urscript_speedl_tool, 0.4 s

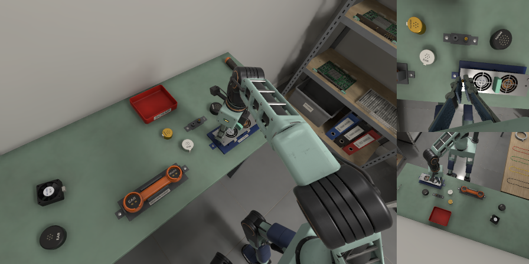R 187 665 409, 0 100 1, 50 -1 87, 8. Base. Camera 722, 13 84 52, 99 -15 0

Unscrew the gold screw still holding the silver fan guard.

speedl(in_tool([-0.001, -0.001, 0.000, 0.00, 0.00, -0.08]), a=5)
rq_move(213)
set_base([0.000, 0.000, 0.000])
